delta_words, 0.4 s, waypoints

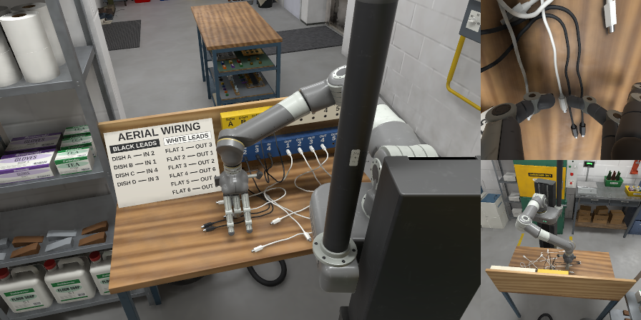R -57 918 944, 0 100 -5, 14 -5 -99, 19, tips 0 -22 158, 30 124 157, 0 20 160, -30 123 159. Base. Camera 944, -3 59 80, 100 4 0

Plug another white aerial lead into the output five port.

R down 19 tipaway 0 close 1t500500500i500499501m500500500r500503498 B500500500
